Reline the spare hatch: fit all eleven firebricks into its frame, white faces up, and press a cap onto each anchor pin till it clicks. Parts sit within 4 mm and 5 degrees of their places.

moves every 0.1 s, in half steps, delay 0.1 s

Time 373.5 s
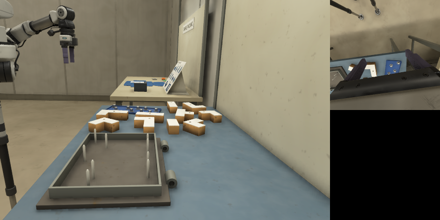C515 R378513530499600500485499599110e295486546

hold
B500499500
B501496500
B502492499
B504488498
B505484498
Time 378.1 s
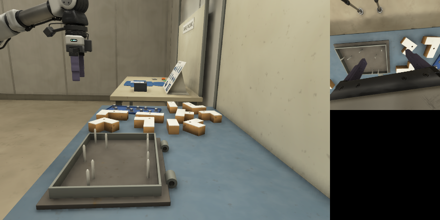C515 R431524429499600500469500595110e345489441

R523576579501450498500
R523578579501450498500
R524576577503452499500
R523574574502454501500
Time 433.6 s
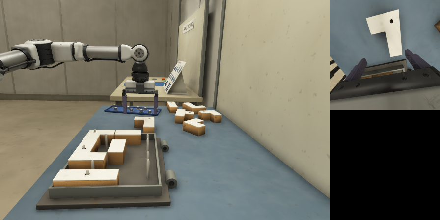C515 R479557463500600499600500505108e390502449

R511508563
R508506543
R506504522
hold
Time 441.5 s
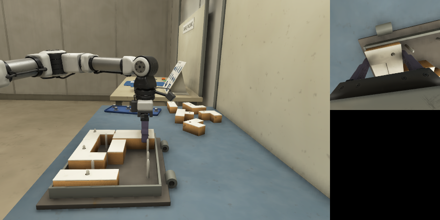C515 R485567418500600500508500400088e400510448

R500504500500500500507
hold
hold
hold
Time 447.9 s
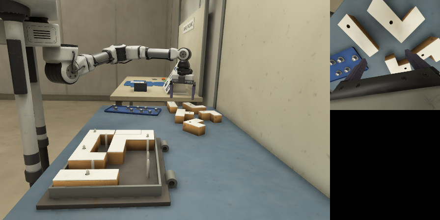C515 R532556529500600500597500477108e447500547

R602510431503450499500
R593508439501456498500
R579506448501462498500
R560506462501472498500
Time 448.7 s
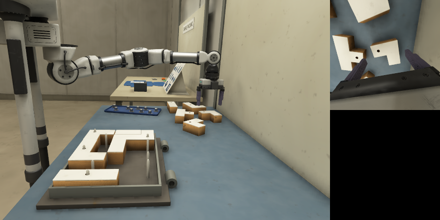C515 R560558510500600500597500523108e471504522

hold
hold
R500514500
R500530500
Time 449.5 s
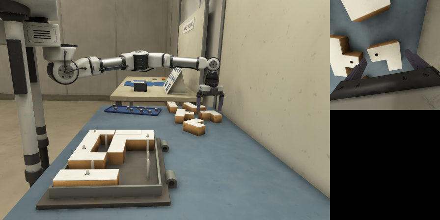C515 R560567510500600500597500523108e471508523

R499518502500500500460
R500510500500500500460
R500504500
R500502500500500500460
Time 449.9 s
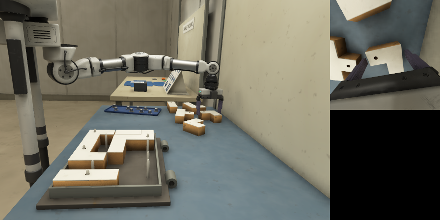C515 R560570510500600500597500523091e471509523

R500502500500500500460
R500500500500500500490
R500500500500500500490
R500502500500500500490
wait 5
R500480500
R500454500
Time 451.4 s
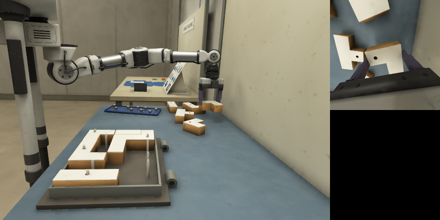C515 R559553507500600500598500520088e470501522

R459462409500530500500
R452480396498534499500
R449492390497536501500
R450494388499536502500
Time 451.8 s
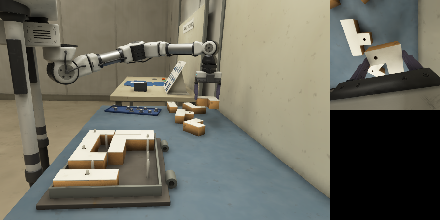C515 R549548487500600500600500496088e467495524

R450496388500538500500e505498491
R450496388500538500500
R449496390499536502500
R448496387499536502500
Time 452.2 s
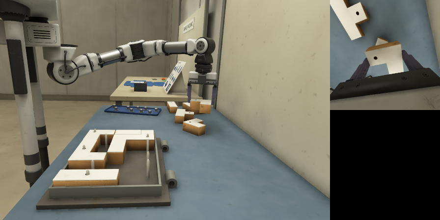C515 R538547464500600501595500470088e469494521

R450498388498538499500
R449498390498538499500
R449498390499536502500
R449498390499536502500
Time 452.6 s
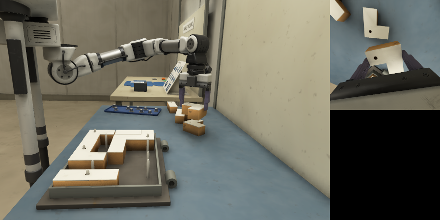C515 R525547437500600500582500442088e473493512

R449500390500536500500
R449502390498536499500
R450502388500538500500
R449504390500538500500
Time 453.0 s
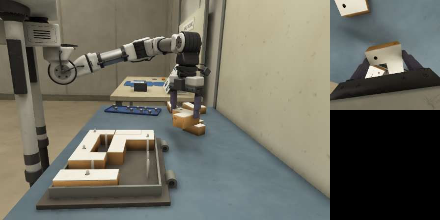C515 R516548417500600500565500424088e478493498

R449504390500536500500
R449504390498536499500
R449504390498536499500
R449506390500536500500
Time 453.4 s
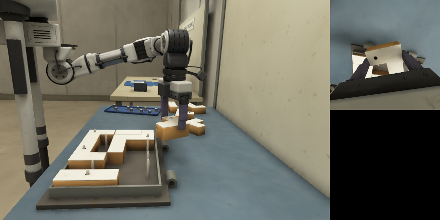C515 R503549391500600500540500408088e481494480

R451508391499536502500
R451508393499536502500
R456506405498532499500
R462506420498526499500
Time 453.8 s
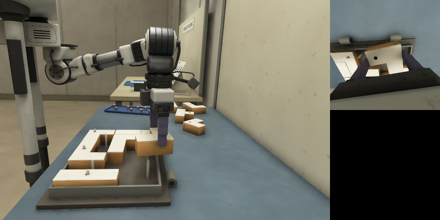C515 R494551371500600500518500402088e480497460

R471504441498520499500
R481502460500514500500
R491500479
hold
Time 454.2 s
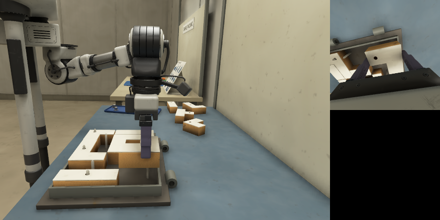C515 R490552362500600500508500400088e478498451

hold
hold
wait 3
R500500500
R500502500
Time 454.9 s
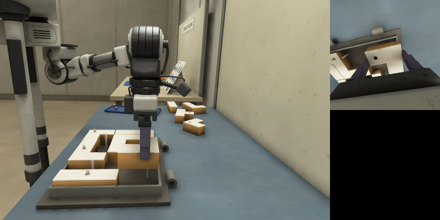C515 R490552362500600500508500400088e478498451

R500506500
R500506500
R500508500
R500508500
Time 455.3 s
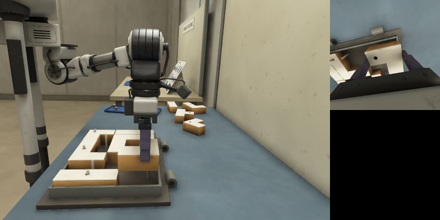C515 R490553362500600500508500400088e479499451

R500508500500502500500
R500508500
R498510499
R498510499
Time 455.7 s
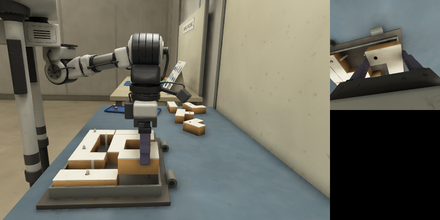C515 R490556362500600500507500400088e479500451

R500510500
R499508502
R499508502
R500508500
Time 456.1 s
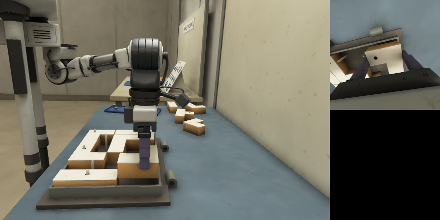C515 R490558362500600500507500400088e479501451

R500510500
R500510500
R500508500
R500508500
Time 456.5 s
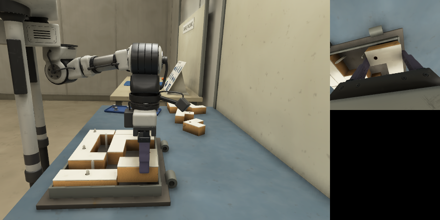C515 R490560362500600500507500400088e479502451

R500510500
R500510500
R500508500
R500508500
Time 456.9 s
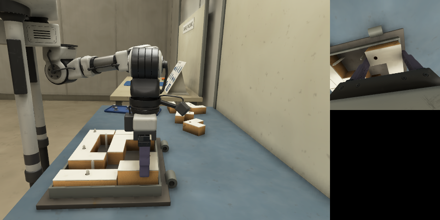C515 R490562362500600500507500400088e480503451

R500510500e503514504
R500510500
R500510500
R500508500
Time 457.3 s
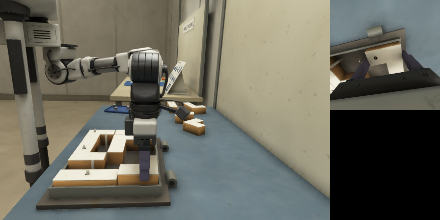C515 R490565362500600500507500400088e480505451

R497508501
R499510502
R500508500500500500510
R500504500500500500507
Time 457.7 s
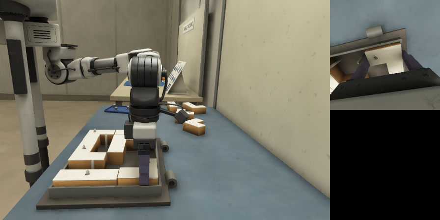C515 R490567362500600500507500400088e480506451

hold
hold
hold
hold
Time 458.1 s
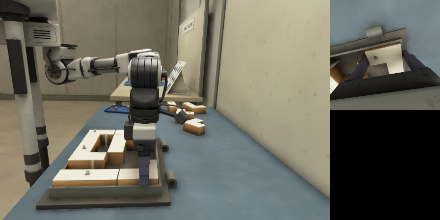C515 R490567362500600500507500400095e480506452

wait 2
R500476500
R503454506500498500500
R517450539500492500500
R534460576500486500468
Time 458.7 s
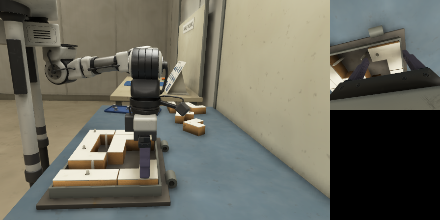C515 R491560365500600500509500400095e480502455

R544472602500484500500
R547482613500482500500
R549490618500480500500
R549494618499480502500
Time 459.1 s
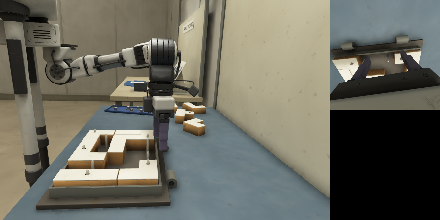C515 R503555391501600500524500403063e482499476

R549494618499480502500
R549496618502480501500
R550498617502480501500
R550500617502480501500
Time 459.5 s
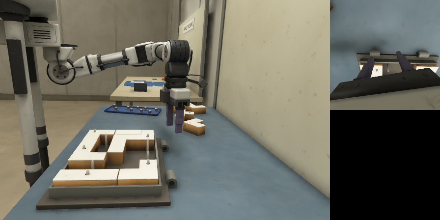C515 R512555413500600500537500407063e479498497

R549500618500480500500
R549502618500480500500
R551506619500480500500e473512570
R552508618502480501500
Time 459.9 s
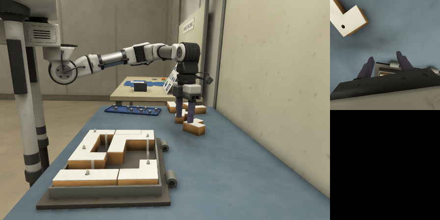C515 R523555438500600499550499413063e474499514

R550508617503480499500
R548510616501480498500
R542510606500482500500
R537510591500484500500
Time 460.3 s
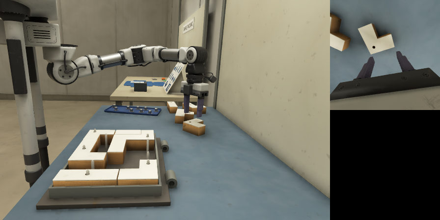C515 R533557462500600499562500421063e468501525

R528508566502488501500
R519506545503492499500
R510502524
hold
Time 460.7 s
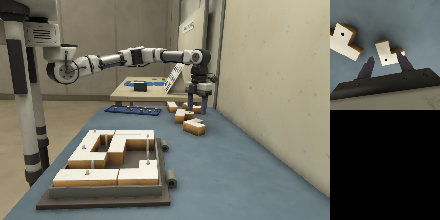C515 R537558472500600500567500426063e466501528

hold
hold
hold
hold
R499516497
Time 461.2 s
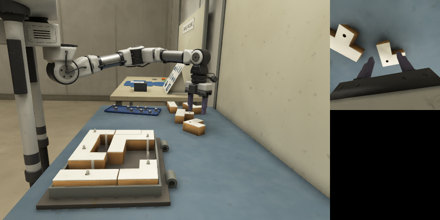C515 R537558472500600500567500425063e466501528

R497530496
R496540498
R497542501
R498538499
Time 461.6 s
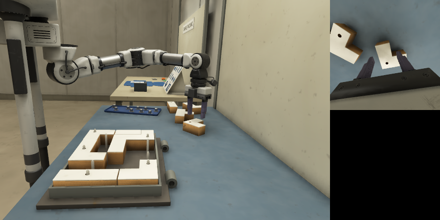C515 R537565472500600501567500425063e467505528

R498528499498500499460
R500518500500500500460
R500510500500500500460
R501504498
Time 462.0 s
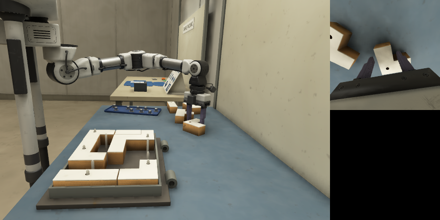C515 R537570472500600500567500426054e467507528

R500502500500500500460
R500500500500500500490
R500500500500500500490
R500500500500500500490
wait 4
R500478500
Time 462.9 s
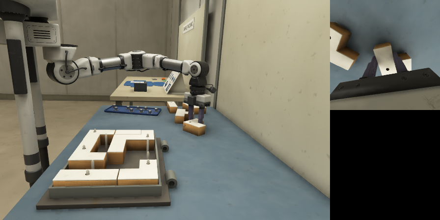C515 R537570472500600500567500425043e467507528

R500454500
R500424500
R497410496500504500500
R485416473500522500500
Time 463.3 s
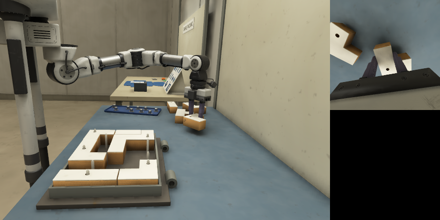C515 R537557471500600500566500425043e466500528

R469436444499544502500
R459464425499558502500
R453486419500564500500
R451496416498566499500e516510479
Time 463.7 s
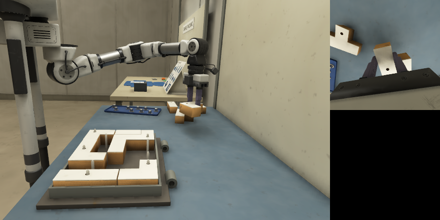C515 R530548460500600501538500408043e467496524

R451498416497568501500
R451498416499568502500
R451498416500568500500
R451500416500566500500
